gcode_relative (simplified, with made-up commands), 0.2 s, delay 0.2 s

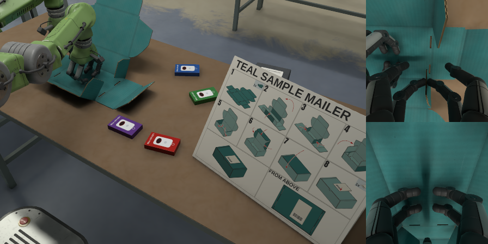R 531 14 784, 1 16 -99, -100 2 0, 21, tips 18 -18 130, 18 18 130, -18 18 131, -18 -18 131. L 552 111 847, 1 0 -100, 2 100 0, 72, tips 18 44 147, 18 -44 147, -18 -7 143, -18 7 142. Base. Camera -156 -833 1494, 63 39 -67, 53 -85 0

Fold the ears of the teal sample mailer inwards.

T1 G91 G1 X0.0 Y0.0 Z0.0 A0.0 B0.0 C0.0 S29.1
T2 G91 G1 X-7.5 Y-0.2 Z-8.5 A0.0 B0.0 C0.0 S72.4
